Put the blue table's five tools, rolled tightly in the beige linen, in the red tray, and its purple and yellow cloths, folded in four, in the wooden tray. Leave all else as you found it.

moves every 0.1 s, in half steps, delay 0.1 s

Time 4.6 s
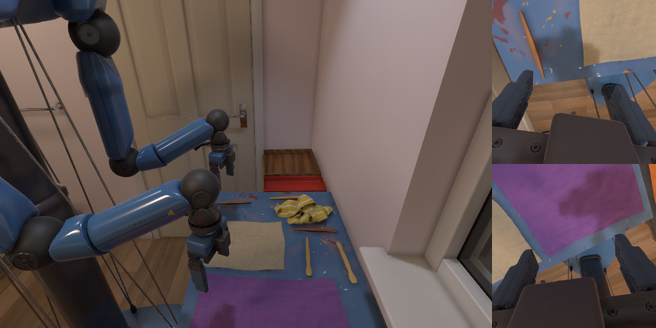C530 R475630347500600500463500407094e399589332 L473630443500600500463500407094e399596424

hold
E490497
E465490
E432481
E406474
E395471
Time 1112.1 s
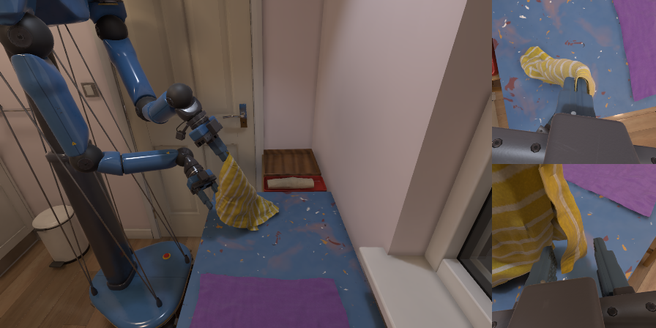C530 R468643427558550436426500432045e363595432 L480597424554583486460510409002e400574491

hold
hold
R500500500500500500494
hold
R498500500500500500496
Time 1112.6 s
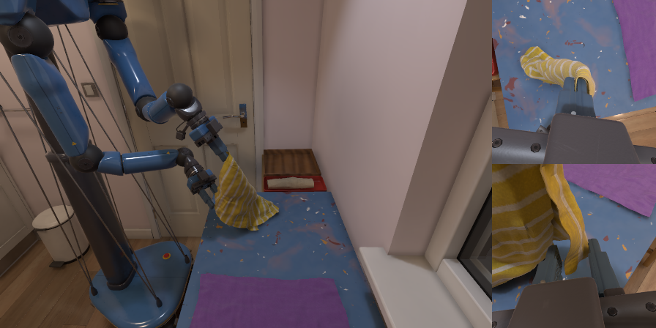C530 R468644427558550436426500432035e363595432 L480597424554583486460510409002e400573491

hold
R500498500500500500494
hold
R500500500500500500497
hold
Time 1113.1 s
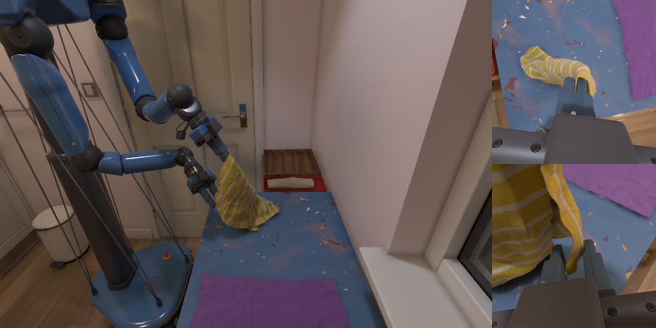C530 R468644427558550436426500432022e363595432 L480597424554583486460510409002e400574491

hold
R500498500500500500494
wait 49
R500500500500500500495
hold
R500500500500500500495
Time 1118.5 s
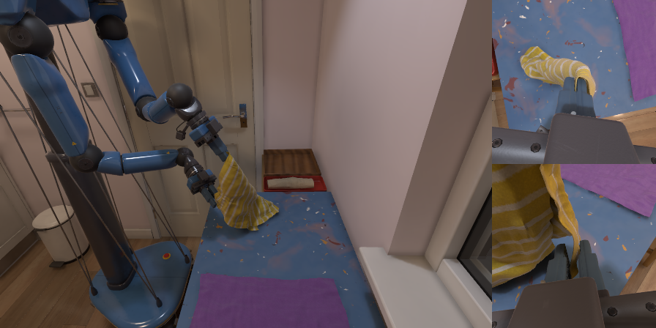C530 R468644427558550436426500432016e363595432 L480597424554583486460510409002e400574491

R498500500500500500504
R498498500500500500504
hold
R500500500
R500500500500500500497
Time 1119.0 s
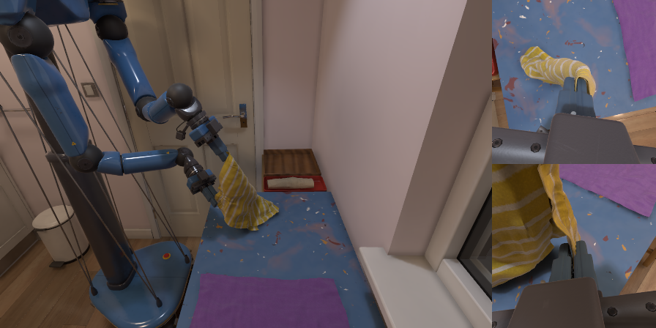C530 R468644427558550436426500432007e363595431 L480597424554583486460510409002e400574491

hold
hold
hold
R500500500500500500497
hold
hold
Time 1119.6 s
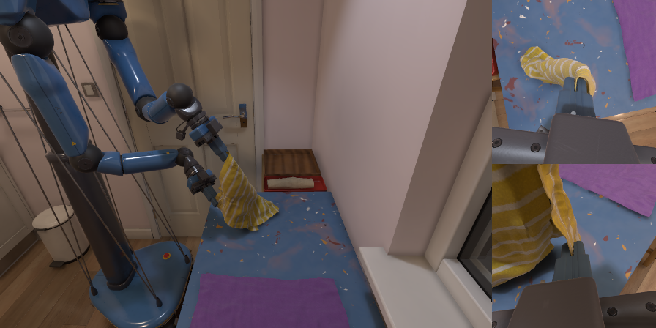C530 R468644427558550436426500432002e363595432 L480597424554583486460510409002e400574491

R496496496500492502504 L499498518504504500500
R492494492500482506500 L500496536508510498500
R492492490502480506500 L500496542510512498500
R492490492502480506500 L498494540510512498500
R492490494500480506500 L498494540510510500500
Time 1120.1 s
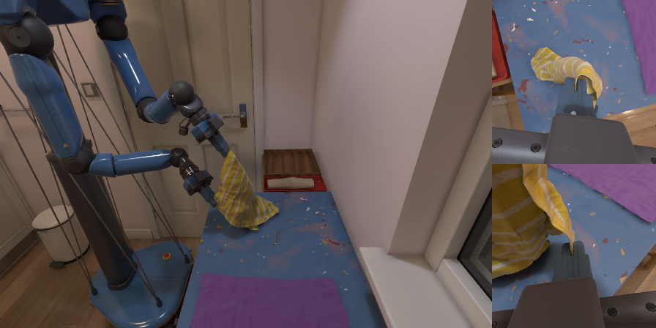C530 R466642425565554447438497421002e355595428 L480596434554583487452518414002e399577496

R494490494500480506500 L500496540510510500500
R496488494500480508500 L500496538510512500500
R496488494502480508500 L500496536510512498500
R496486496502480506500 L498496536510510498500
R494486496500480506500 L496496536510510498500
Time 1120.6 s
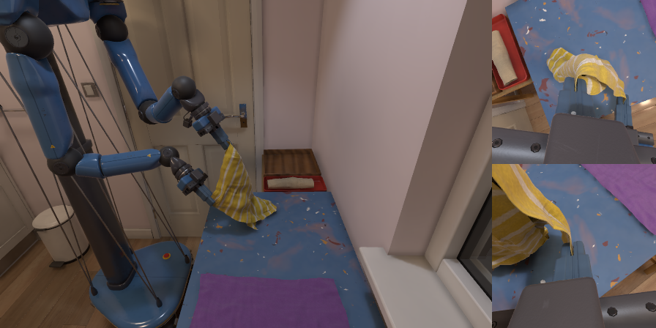C530 R465639423570559460453495412002e347595426 L480595443554584489444526421002e397580501

R496484498500480506500 L498494536510512498500
R496484498502480508500 L498496536510512500500
R498484500502480508500 L498496534510510500500
R498484500500480506500 L498498534510512498500
R498482502500480506500 L500496534510512498500
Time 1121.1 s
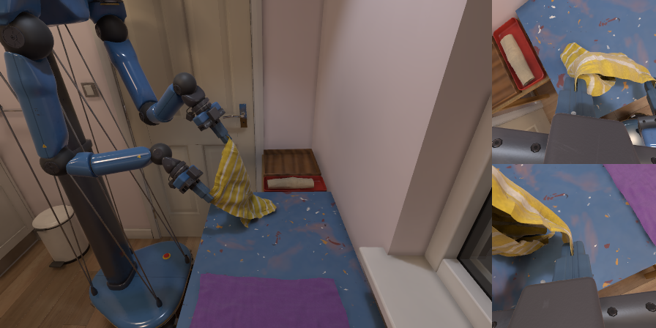C530 R464634423572564474472494404002e342594427 L479594453554584491436534431002e395583506

R498482502500478508500 L498496534510510500500
R500482502492476508500 L496496534512512499500
R500478504484474509500 L497496532512514497500
R500476506482472509500 L497496532512514497500
R502474506480470509500 L496496534514516499500
